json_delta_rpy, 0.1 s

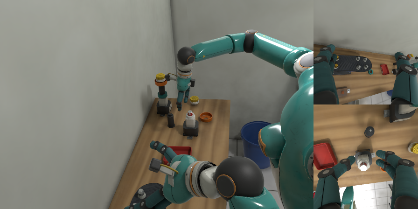R 531 -284 948, 16 -3 -99, 3 -100 3, 45, tips 0 -32 146, 12 30 146, -12 31 147. L 416 348 1189, 83 -27 -48, -3 -90 43, 126, tips 0 75 145, 12 -74 147, -12 -74 147. Base. Camera 198 722 1650, 34 -76 -55, -93 -34 -11

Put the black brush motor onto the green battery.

{"right": {"position": {"x": 14.2, "y": -4.2, "z": -2.1}, "rotation": {"roll": 0.4, "pitch": -3.4, "yaw": -0.3}, "grip": 0.38}}
